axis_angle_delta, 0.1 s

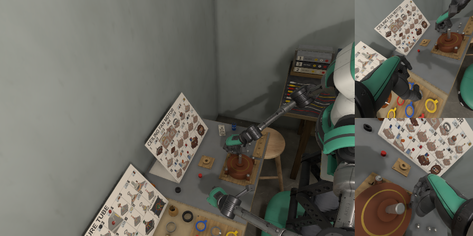R 459 -36 61, -1 0 -100, 100 -10 -1, 0, tips 18 36 105, 20 54 105, 6 44 70, -10 41 61, -21 39 56. L 400 320 188, -11 -14 -98, -82 58 1, 31, tips 16 -15 107, 16 -78 108, 6 -44 75, -10 -40 66, -22 -39 59. Base. Camera 238 836 1235, 37 -62 -70, -91 -39 -13

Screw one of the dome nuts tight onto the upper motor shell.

right position: 0.0 -0.6 -0.2; rotation: 0.00 0.02 1.00 28.0; gripper: 0.7; thumb: -0.1 -0.4 0.1; index: -0.3 1.1 0.4; middle: 0.1 0.0 0.3; ring: 0.0 0.0 0.2; little: 0.0 0.0 0.2
left position: 0.0 -0.1 0.0; rotation: 0.99 0.00 0.15 0.1; gripper: 3.1; thumb: 0.0 0.0 0.1; index: 0.0 0.0 0.1; middle: -0.1 0.0 0.0; ring: 0.0 0.0 0.0; little: 0.0 0.0 0.0
base: 0.0 0.0 0.0
